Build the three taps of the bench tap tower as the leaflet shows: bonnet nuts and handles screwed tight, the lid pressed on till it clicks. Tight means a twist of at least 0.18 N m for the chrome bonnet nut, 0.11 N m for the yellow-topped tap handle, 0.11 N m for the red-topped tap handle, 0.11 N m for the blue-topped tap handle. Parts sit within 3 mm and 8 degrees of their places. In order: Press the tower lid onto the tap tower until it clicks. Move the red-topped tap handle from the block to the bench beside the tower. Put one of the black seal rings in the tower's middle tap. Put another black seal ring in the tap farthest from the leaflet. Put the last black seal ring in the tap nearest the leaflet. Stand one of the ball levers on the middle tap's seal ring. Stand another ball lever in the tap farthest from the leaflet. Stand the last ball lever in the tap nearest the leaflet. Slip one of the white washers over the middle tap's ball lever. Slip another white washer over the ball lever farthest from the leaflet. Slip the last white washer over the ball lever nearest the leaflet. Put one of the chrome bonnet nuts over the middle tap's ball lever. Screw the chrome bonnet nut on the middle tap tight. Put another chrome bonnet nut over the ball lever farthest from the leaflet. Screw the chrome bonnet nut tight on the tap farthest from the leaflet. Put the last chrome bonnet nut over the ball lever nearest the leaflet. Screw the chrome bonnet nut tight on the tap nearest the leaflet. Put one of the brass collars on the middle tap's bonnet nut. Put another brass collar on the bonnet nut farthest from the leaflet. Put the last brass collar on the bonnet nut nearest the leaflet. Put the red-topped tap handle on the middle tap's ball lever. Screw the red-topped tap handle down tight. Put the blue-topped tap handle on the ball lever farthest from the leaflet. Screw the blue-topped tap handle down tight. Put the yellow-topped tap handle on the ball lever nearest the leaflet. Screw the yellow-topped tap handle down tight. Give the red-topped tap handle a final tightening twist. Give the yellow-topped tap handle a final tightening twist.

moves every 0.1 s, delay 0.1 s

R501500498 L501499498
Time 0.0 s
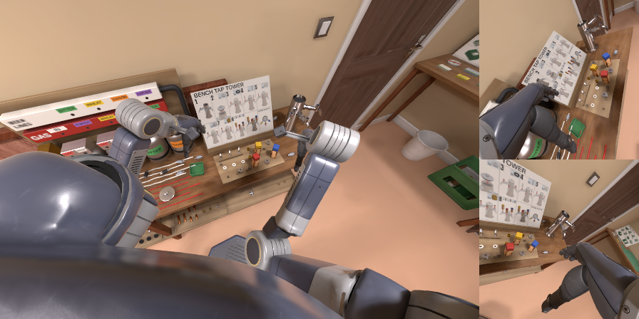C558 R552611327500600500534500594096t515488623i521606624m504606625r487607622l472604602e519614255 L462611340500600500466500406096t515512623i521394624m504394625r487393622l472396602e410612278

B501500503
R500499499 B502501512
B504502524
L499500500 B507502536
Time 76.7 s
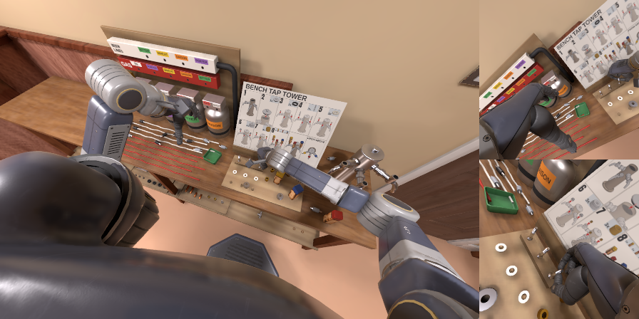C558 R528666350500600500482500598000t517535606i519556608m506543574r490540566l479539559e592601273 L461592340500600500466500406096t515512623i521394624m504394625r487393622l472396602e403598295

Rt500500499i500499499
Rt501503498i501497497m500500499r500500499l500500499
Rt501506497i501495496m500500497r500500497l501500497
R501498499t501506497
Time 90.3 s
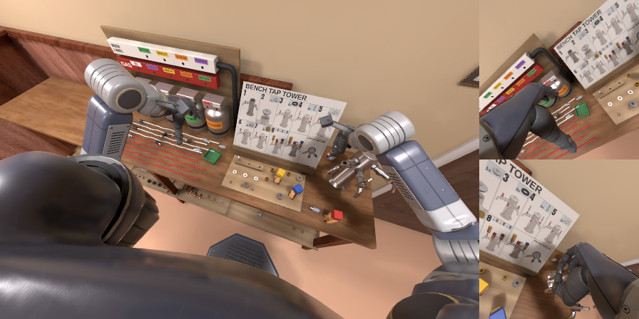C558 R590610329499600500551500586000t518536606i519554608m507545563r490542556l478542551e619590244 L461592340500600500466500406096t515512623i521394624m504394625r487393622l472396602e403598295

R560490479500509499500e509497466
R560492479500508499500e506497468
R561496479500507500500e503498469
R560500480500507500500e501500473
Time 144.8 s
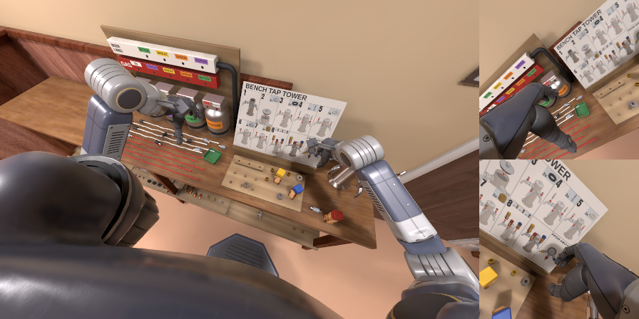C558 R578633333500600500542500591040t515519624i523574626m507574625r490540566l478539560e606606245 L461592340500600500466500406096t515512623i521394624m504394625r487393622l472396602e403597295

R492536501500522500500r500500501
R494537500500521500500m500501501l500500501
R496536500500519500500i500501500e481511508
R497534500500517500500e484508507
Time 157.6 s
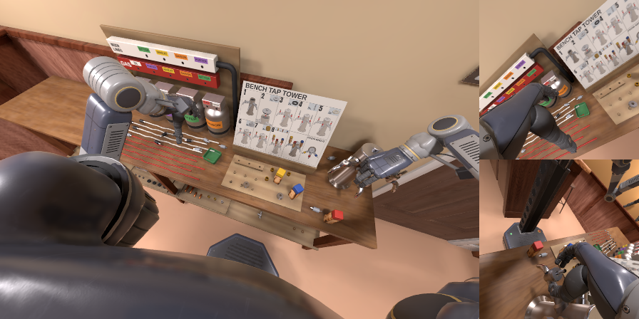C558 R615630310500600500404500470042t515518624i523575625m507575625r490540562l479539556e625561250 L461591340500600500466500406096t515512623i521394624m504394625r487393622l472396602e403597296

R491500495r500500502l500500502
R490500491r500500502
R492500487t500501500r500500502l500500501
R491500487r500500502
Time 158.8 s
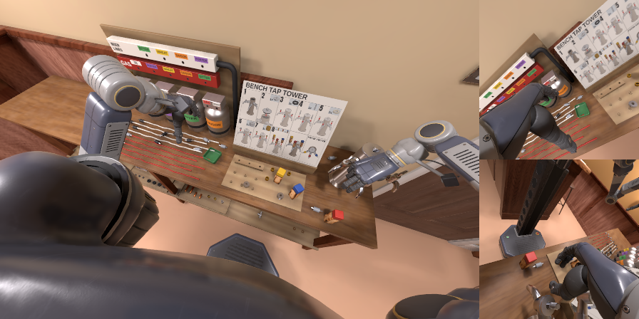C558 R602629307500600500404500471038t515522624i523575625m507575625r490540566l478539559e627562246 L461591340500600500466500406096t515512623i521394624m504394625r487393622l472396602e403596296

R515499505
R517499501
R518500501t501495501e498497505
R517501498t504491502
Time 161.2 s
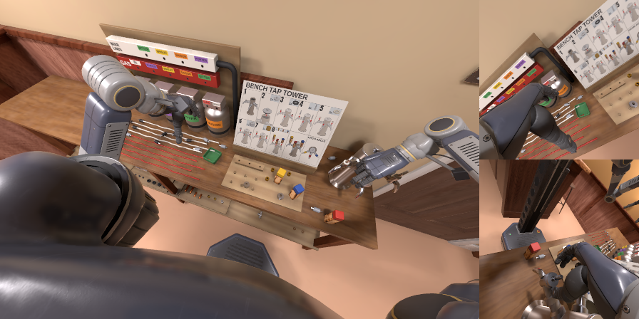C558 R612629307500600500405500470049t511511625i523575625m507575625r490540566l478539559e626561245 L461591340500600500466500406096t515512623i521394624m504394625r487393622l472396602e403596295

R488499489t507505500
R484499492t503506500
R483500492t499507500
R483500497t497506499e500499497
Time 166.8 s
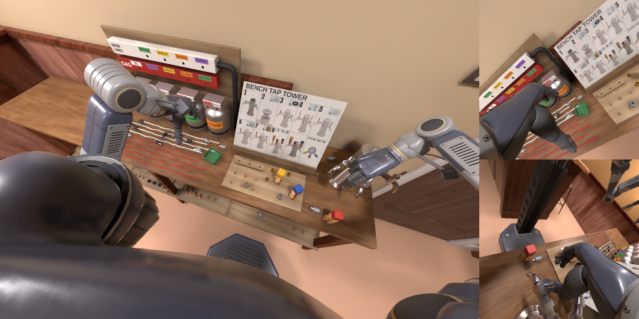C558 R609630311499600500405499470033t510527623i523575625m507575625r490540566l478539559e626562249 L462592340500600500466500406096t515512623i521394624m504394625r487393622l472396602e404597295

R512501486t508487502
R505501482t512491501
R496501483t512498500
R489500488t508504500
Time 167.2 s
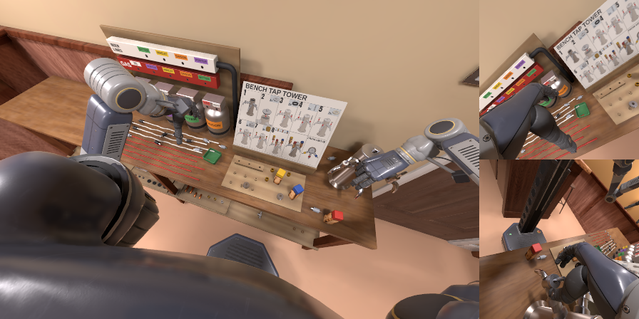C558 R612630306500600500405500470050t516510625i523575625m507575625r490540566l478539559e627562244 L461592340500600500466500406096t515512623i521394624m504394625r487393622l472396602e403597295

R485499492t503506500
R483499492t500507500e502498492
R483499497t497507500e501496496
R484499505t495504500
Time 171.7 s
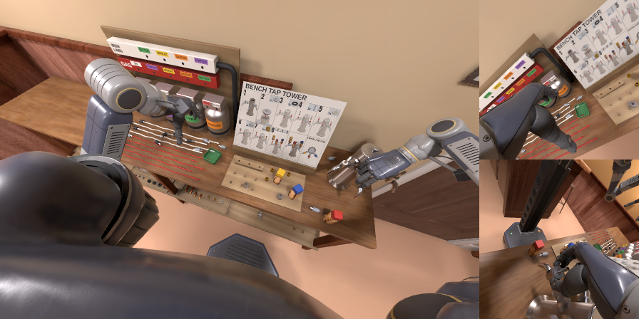C558 R616632310500600500404500471022t515530624i524567625m506567625r490540564l479539558e625563250 L461592340500600500466500406096t515512623i521394624m504394625r487393622l472396602e403597295

Ri497479493m499478491r500500497e499507499
Rt503532486i497482494m500480492r500500497l501500498e499515499
Rt502525491i498486496m501485494r500500497l500500498e497522498
Rt501522492i497489497m500486495r500500497l500500498e496523498
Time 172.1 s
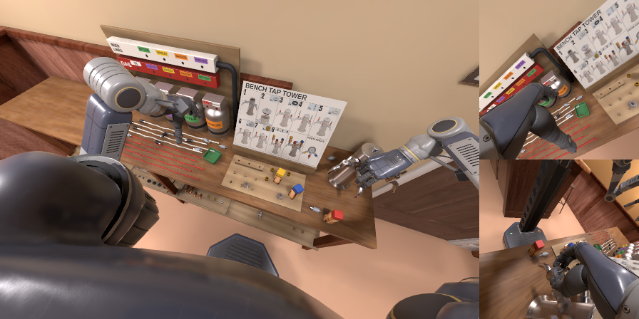C558 R616631310500600500404500470021t516530624i525565625m507566626r490540561l479540555e625568249 L461591340500600500466500406096t515512623i521394624m504394625r487393622l472396602e403597296

Rt500520493i498490497m499488495l500500498e495521500
Rt500518494i498490497m499489496r500501497l500501498e494521502
Rt500516495i498491497m500489496l500501498e492522502
R499500499500505500500t500517495l500501498
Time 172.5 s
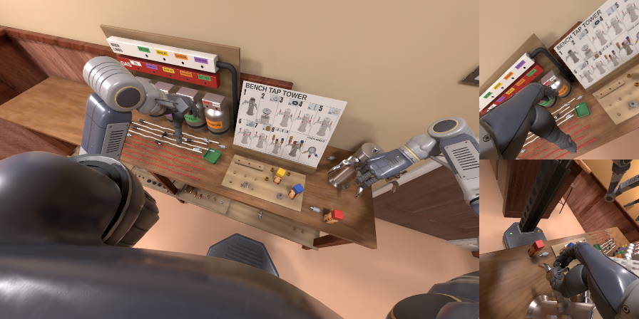C558 R616631310500600500404500471022t515529624i524566625m506566626r490541557l479541552e622578249 L461591340500600500466500406096t515512623i521394624m504394625r487393622l472396602e403597296

R499500499500520500500t500519494i498490497m500488495r499501499
R500500499500534499500t501521493i499490497l500501499
R500500499500544500500t502522493r500501499
R500500499501549500500t502524492i498488497m500486495r500502499
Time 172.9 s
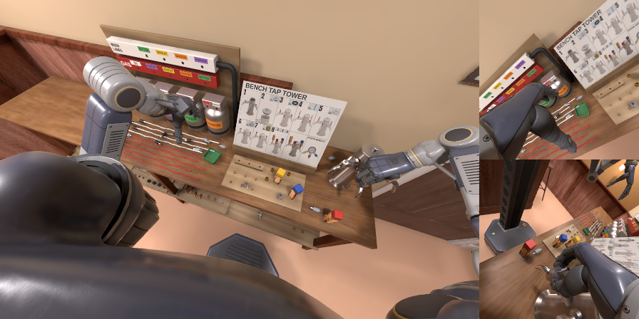C558 R616631309500600500401500516022t514529624i524565625m506566626r490542556l478542551e622585237 L461591340500600500466500406096t515512623i521394624m504394625r487393622l472396602e403597296

R500500499501551500500t503527490i498487496m499485494
R500500499500552500500t503529488i498486495m499484493
R500500500500552500500t504530488i498485495m499483493
R500500500500551500500e482520467
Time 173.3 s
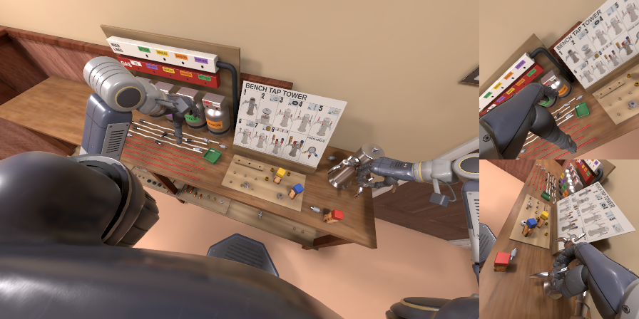C558 R616631310500600500442500581021t514529624i525565625m506566625r490543556l478542551e616597218 L461591340500600500466500406096t515512623i521394624m504394625r487393622l472396602e403597296

R500499500500551500500
R500499500500551500500t504528489m500485494
R500499500501551500500i497487496
R500499500501549500500t504527490m499486494
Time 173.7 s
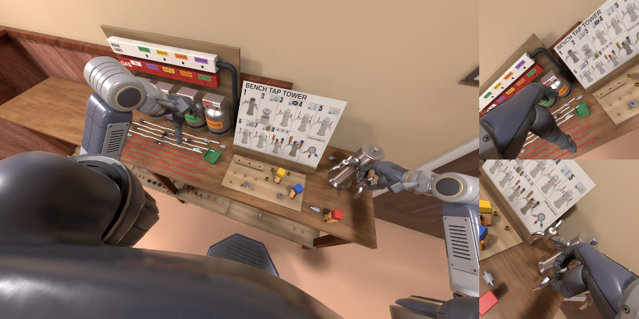C558 R616631310500600500515500599021t514529624i525564625m507565625r490543556l478542551e608605211 L462591341500600500466500406096t515512623i521394624m504394625r487393622l472396602e403597296

R500499500500541500500t504526490i497488496
R501499500500531500500t505525491i497489497m499487495
R502499499500517499500i497490497e499503509
Rt508524492
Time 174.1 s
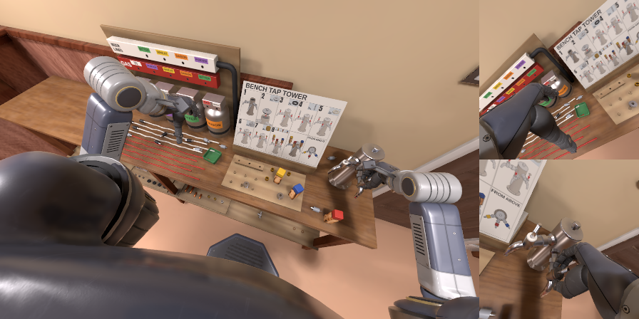C558 R616631310500600501558499582021t510529624i524563625m506565625r490543556l478542551e603611215 L462591340500600500466500406096t515512623i521394624m504394625r487393622l472396602e403597296

Rt509524492i498491497
R502499499499500500500t509523492m500488495
hold
Rt509523492i498492497
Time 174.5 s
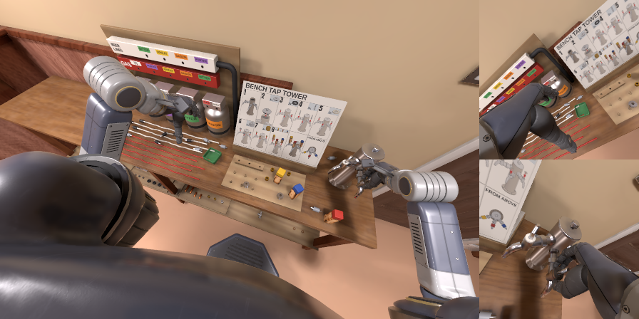C558 R616631310500600501558499581021t512528624i524563625m507565625r490543556l478542551e604610215 L461591340500600500466500406096t515512623i521394624m504394625r487393622l472396602e403597296

R501499499499503500500
R501499499499513500500t509524492i497491497
R501499499499523500500t509526491i497490497
R501499499499530500500
R501500498499532500500t510527491m498487495e500502527
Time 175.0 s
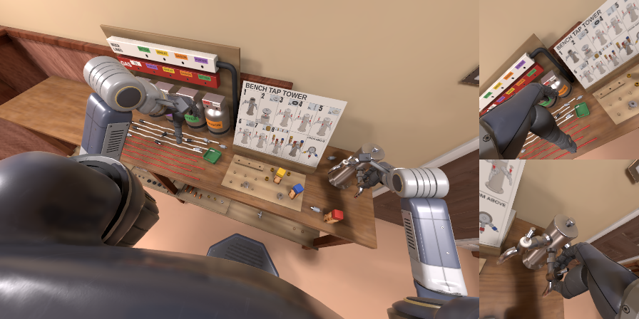C558 R616631310500600501576500566021t512528624i523564625m507565625r490543556l478542551e602613222 L461591340500600500466500406096t515512623i521394624m504394625r487393622l472396602e403597296

R501500498499528500500
R502499498499521500500t512526491
R502500497499512500500
Rt515525491
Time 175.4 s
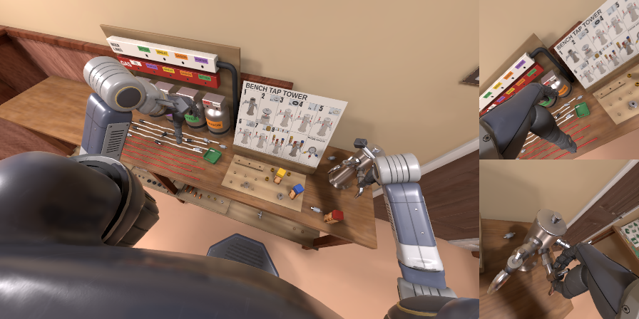C558 R616631310500600501594500535022t510528624i523564625m506566626r490543556l478542551e602613229 L461591340500600500466500406096t515512623i521394624m504394625r487393622l472396602e403597296

R500500499
R499500500500500500500t512524491m500492496
R499500501
R499500501500503500500
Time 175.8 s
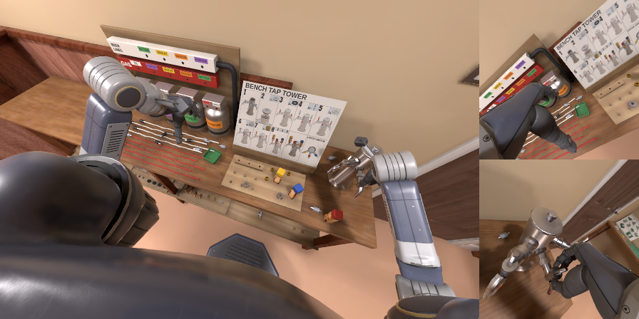C558 R616631309500600501594500533021t513528624i523565625m505563625r490543556l478542551e602613230 L461591340500600500466500406096t515512623i521394624m504394625r487393622l472396602e403597296

R500500501499513500500t512526491i498487496m500492497
R500500501499520500500t512528490m500491496
R500500501500517500500
R500500499500512500500t507528490m500489496e502496512
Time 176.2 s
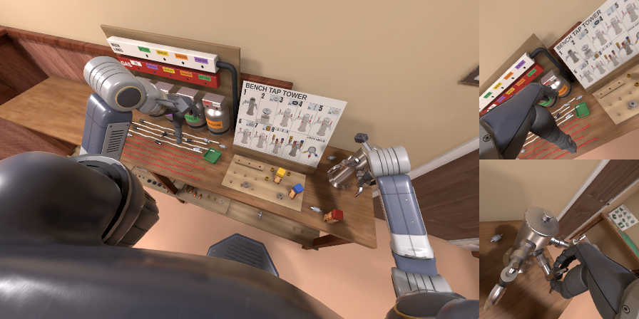C558 R616631310500600500599500514021t517528624i523564625m505564625r490543556l478542551e601613236 L462591340500600500466500406096t515512623i521394624m504394625r487393622l472396602e403597296

R500500499500510501500t508527490
R500500499499510501500
R500500499499510500500
R498498505501508500500e523476510
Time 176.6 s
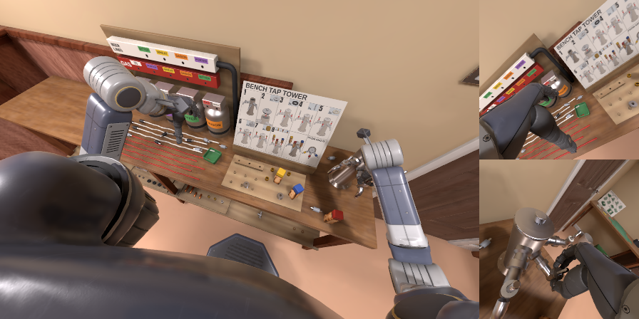C558 R616631310500600501600500500020t519529624i524563625m506565626r490543556l478542551e602612240 L461591340500600500466500406096t515512623i521394624m504394625r487393622l472396602e403597296

R498499500500509501500t501524491i498490496e549446507
R500502494499515501500t495514495m500483493e543443510
R499502493498518501500t492507498i500494498m500485494e526454516
R497501493498513502500t491505499i500496499m500488495e513472512
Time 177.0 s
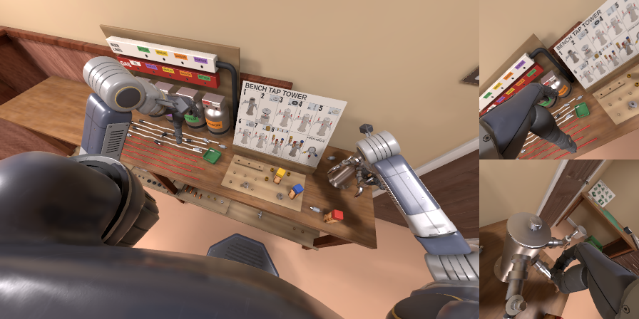C558 R616631311501600502598499481000t527546618i522557622m506564626r490543556l478542551e618590244 L461591340500600500466500406096t515512623i521394624m504394625r487393622l472396602e402597295

Rt491503500i500498500
Rt491501500i500499500m500489496
Rt490498502i500500501m500491497
R496502493498500501500t493496502i500501501m500492497
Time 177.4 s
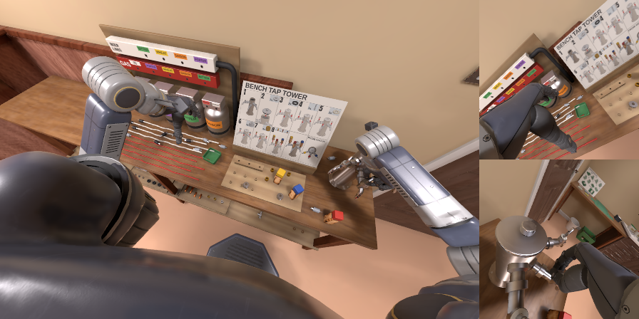C558 R617630310501600502596500473000t527545619i523557623m506564626r490543556l478542551e619587244 L461591340500600500466500406096t515512623i521394624m504394625r487393622l472396602e402597295

Rt492492503i500504501m500496498r500499502l500499501
R495502494t491483504i500510501m500503499r500496504l501498505e502495502
R495501494t490476504i501514501m499509499r500498508e503491503
R496501495t489474505i501512501m499510500r500499505l501498507e503492502
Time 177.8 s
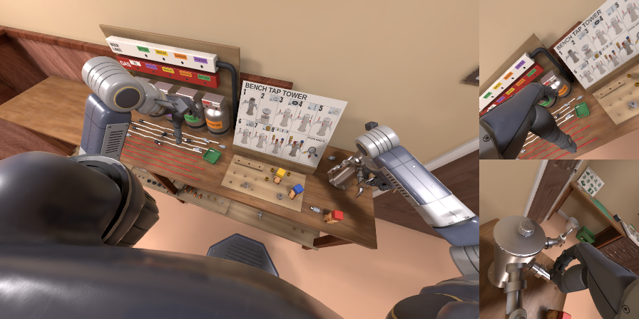C558 R617630310501600501596500473014t527538621i523567625m507567625r490540560l479540555e620585245 L461591340500600500466500406096t515512623i521394624m504394625r487393622l472396602e403597295

R496501496t488476503r500500503l500499504e503493501
R499498498t491489500m500503500r500500502e503491502
R500496500t496499500r500500502l500500501e503490503
R500496500t500504500r500500502e503491503
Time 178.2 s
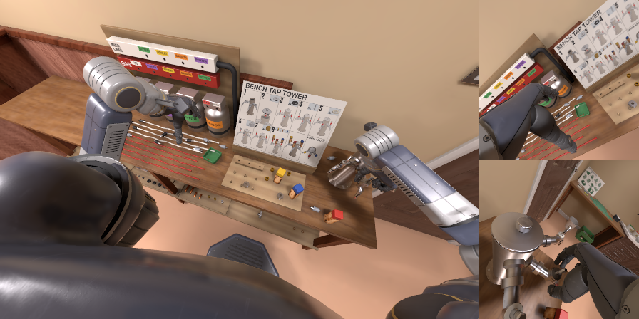C558 R616630310500600500596500473043t513515624i524573626m506574625r490540564l478539559e622582246 L461591340500600500466500406096t515512623i521394624m504394625r487393622l472396602e403597296

Rr500500502e502494502
hold
hold
hold
R500491499e503490502
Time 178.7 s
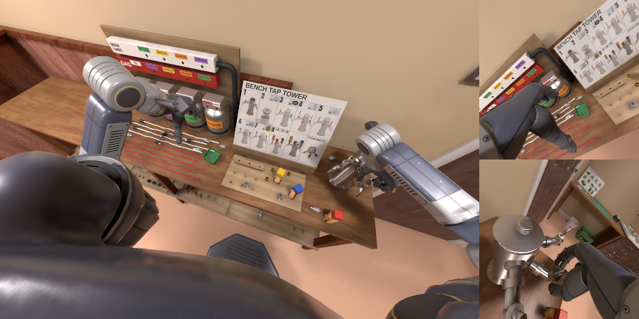C558 R616629310500600500596500473039t515519624i524573626m506574625r490540566l478539559e622580246 L461591340500600500466500406096t515512623i521394624m504394625r487393622l472396602e403597296

R500482498500499500500e506478503
R497474493500496500500e510468497
R494469487500491500500e512459490
R488467478500481500500e512450479
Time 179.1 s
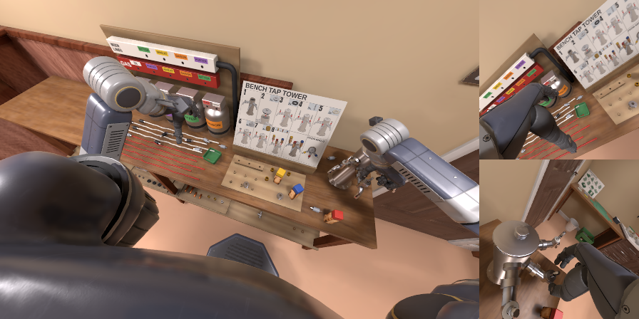C558 R615620308500600500597500478039t515519624i524573626m506574625r490540566l478539559e626566244 L461591340500600500466500406096t515512623i521394624m504394625r487393622l472396602e403597295

R481469470500472500500e510442465
R473471467500464500500e507448455
R467473468500459501500e501465449
R464476473500455501500e496482446
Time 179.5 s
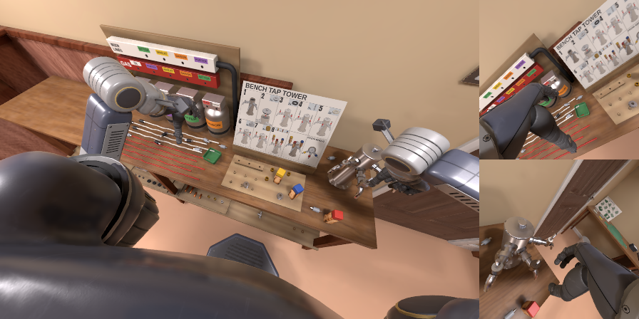C558 R606607296500600500597500524039t515519624i524574626m506574625r490540566l478539559e629545226 L461591340500600500466500406096t515512623i521394624m504394625r487393622l472396602e403597296

R461480477500453500500e495501444
R459484482500452500500
R459488487500452500500
R458493491500452501500
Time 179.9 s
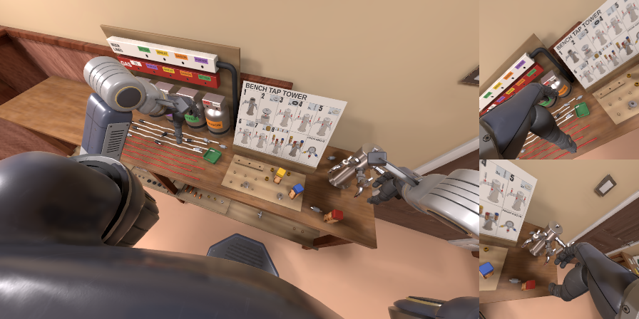C558 R588600286500600499558500581039t515519624i524574626m506574625r490540566l478539559e626547204 L461591340500600500466500406096t515512623i521394624m504394625r487393622l472396602e403597296

R458498495501452501500e492520473
R459504500501452501500
R461510503501452501500
R463515507501451501500
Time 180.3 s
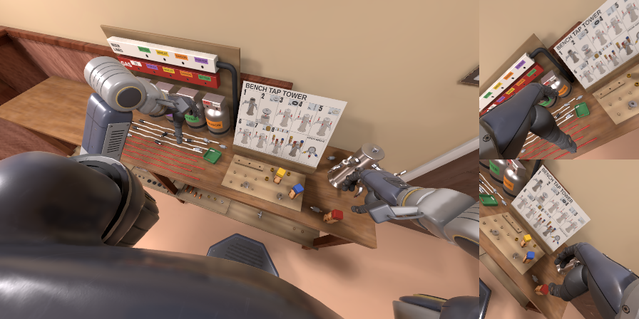C558 R570600285501600499489501599039t515519624i524574626m506574625r490540566l478539559e625556200 L462591341500600500466500406096t515512623i521394624m504394625r487393622l472396602e403597296

R466519509501451501500
R470524511501452501500
R474529513501452501500e505524551
R478532514500452500500
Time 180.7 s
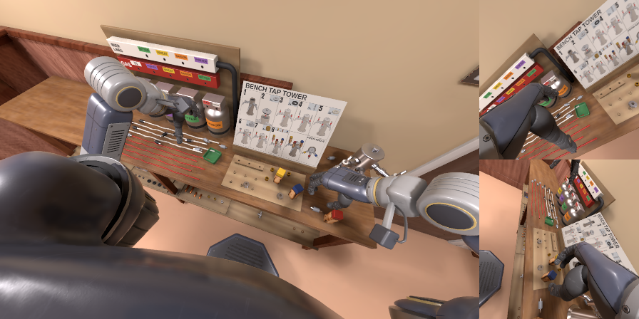C558 R556610289500600500425500566039t515519624i524574626m506574625r490540566l478539559e628566219 L462591341500600500466500406096t515512623i521394624m504394625r487393622l472396602e403597296

R481534515501452500500
R485537516501452500500
R488540517501452500500e483519562
R491542518501453500500e476515563
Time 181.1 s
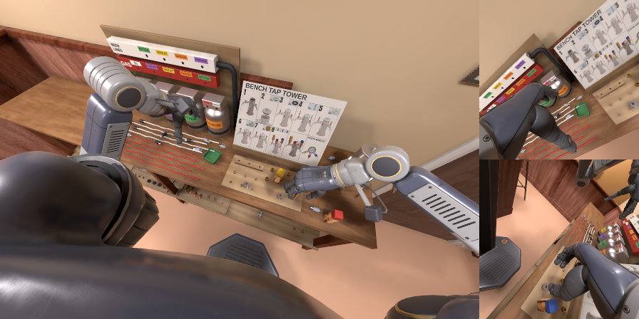C558 R548626296500600500400500498039t515519624i524574626m506574625r490540566l478539559e624576246 L461591340500600500466500406096t515512623i521394624m504394625r487393622l472396602e403597296

R494543519501454500500e470514560
R497545520501455500500e465512556
R500547520501457499500e461509551
R502544518501464499500e461508543
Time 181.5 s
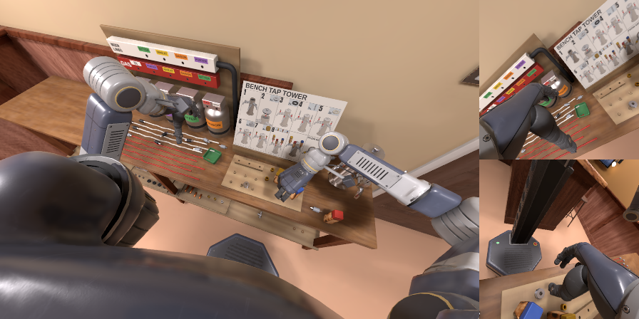C558 R546646305500600500425499434039t515519624i524574626m506574625r490540566l478539559e609582270 L461591340500600500466500406096t515512623i521394624m504394625r487393622l472396602e403597295

R503539516501471500500e465507532
R504529512501480500500
R504518508501488500500
R502509503501494500500
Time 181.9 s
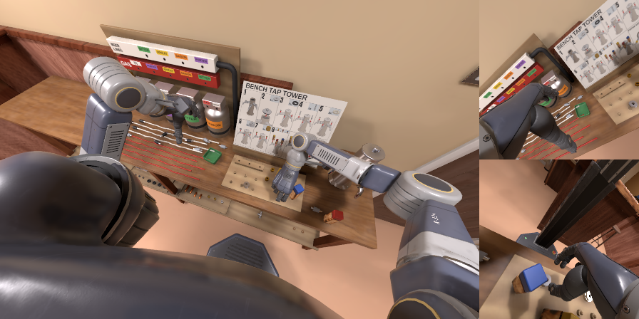C558 R548661311500600500455500411039t515519624i524574626m506574625r490540566l478539559e597585280 L461592340500600500466500406096t515512623i521394624m504394625r487393622l472396602e403597295

hold
hold
hold
hold
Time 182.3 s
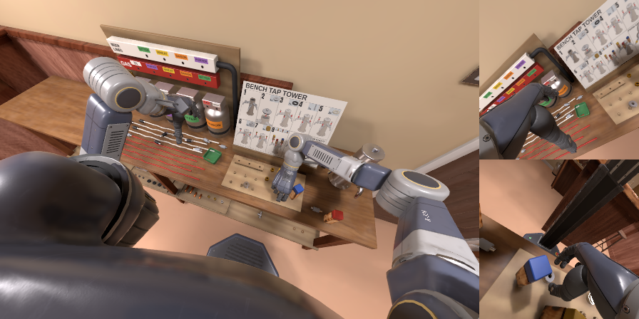C558 R548663312500600500458500409039t515519624i524574626m506574625r490540566l478539559e597585281 L461592340500600500466500406096t515512623i521394624m504394625r487393622l472396602e403597295

hold
R502499499
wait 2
R500500499
hold
R500501499
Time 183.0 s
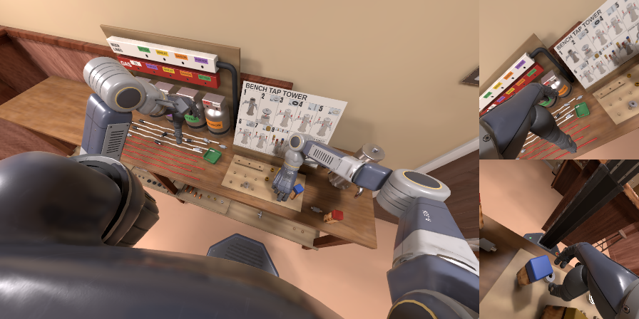C558 R548663312500600500458500409039t515519624i524574626m506574625r490540566l478539559e597585281 L461592340500600500466500406096t515512623i521394624m504394625r487393622l472396602e403597295

R500509498
R499517498
R499518498
R499515498
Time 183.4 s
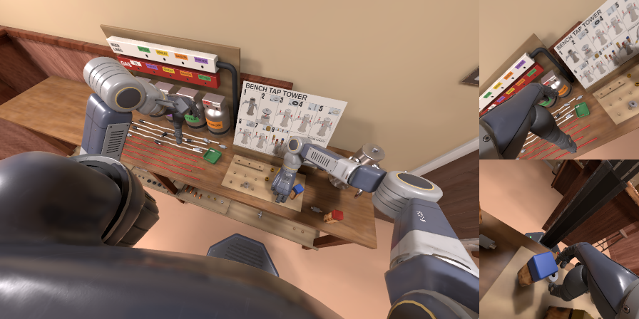C558 R548669312500600500458500409039t515519624i524574626m506574625r490540566l478539559e594588280 L461592340500600500466500406096t515512623i521394624m504394625r487393622l472396602e403597295

R499512498
R500508498
R500504499
R500501499
